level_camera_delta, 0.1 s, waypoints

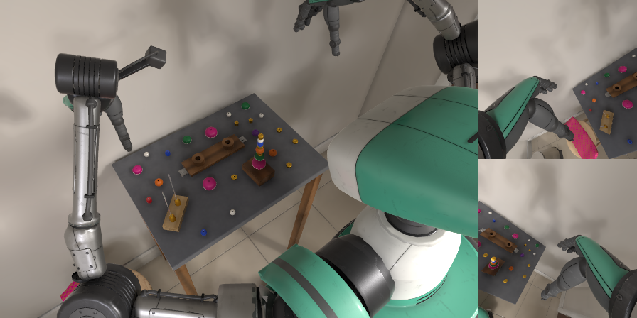R 169 435 655, 0 100 0, -59 0 81, 96, tips 15 -12 123, 21 106 124, 4 106 125, -13 107 122, -28 104 102. L -243 472 428, 0 100 -1, 59 -1 -81, 96, tips 15 12 123, 21 -106 124, 4 -106 125, -13 -107 122, -28 -104 102. Base. Camera 841, -1 81 59, 100 1 0

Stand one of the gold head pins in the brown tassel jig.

R502496493500500500500 L502497494501500500500 B502498500
